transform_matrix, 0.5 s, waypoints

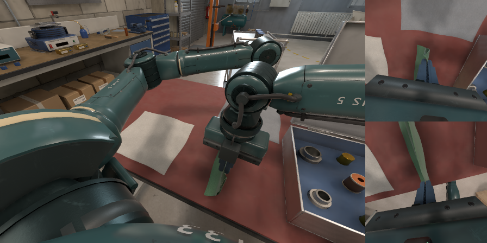R 309 122 104, 1 0 -100, 25 -97 0, 2. L 495 177 104, -1 1 -100, 24 -97 -1, 2. Base. Head 43 40. Camera 91 58 414, 56 52 -64, 68 -73 0
right matrix: 0.969 0.247 0.006 0.309 0.247 -0.969 0.004 0.122 0.007 -0.002 -1.000 0.104; gripper: 0.002
left matrix: 0.972 0.235 -0.009 0.495 0.235 -0.972 0.011 0.177 -0.006 -0.012 -1.000 0.104; gripper: 0.002
base: 0.000 0.000 0.000
head: 0.751 0.699

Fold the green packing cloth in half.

right matrix: 0.969 0.246 0.005 0.327 0.246 -0.969 0.003 0.066 0.005 -0.002 -1.000 0.045; gripper: 0.003
left matrix: 0.972 0.235 -0.006 0.513 0.236 -0.972 0.009 0.120 -0.003 -0.010 -1.000 0.044; gripper: 0.003
head: 0.750 0.699
